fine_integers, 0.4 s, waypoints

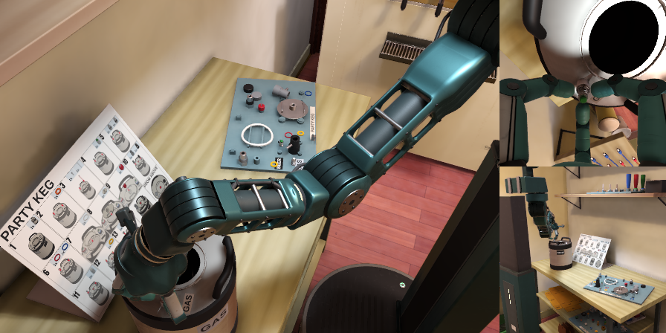R 519 379 1050, -1 -3 -100, -96 -28 2, 23, tips 0 -20 136, 17 10 136, -17 10 136. Base. Camera 321 665 1705, 14 -67 -73, -98 -20 0
51908,37882,104965,24871,-18738,162,2333,0,-2011,13609,1740,1005,13640,-1706,985,13625,0,0,0

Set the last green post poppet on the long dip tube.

53699,34169,107965,23501,-20412,132,2352,0,-2012,13611,1747,1020,13634,-1713,1000,13619,-1,0,-8
